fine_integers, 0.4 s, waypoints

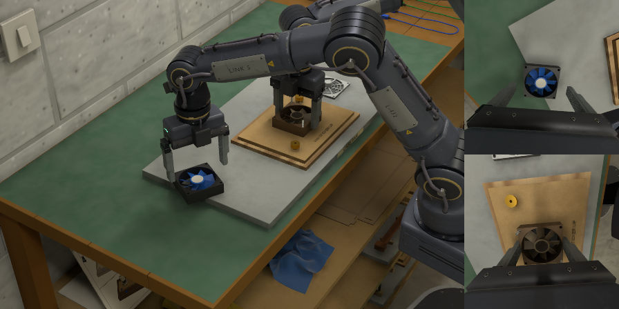R 440 195 53, 0 0 -100, -99 -16 0, 81. L 453 485 74, 0 0 -100, -33 -94 0, 104. Base. Camera -466 1275 986, 58 -56 -59, -71 -70 -4
44047,19465,5340,-23938,20300,-12,8062,45264,48514,7395,-30960,5302,35,10400,0,0,0

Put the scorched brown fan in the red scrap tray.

43985,19399,6611,-23946,20295,-14,6981,45263,48514,7397,-30960,5302,35,10400,13,-6,-1
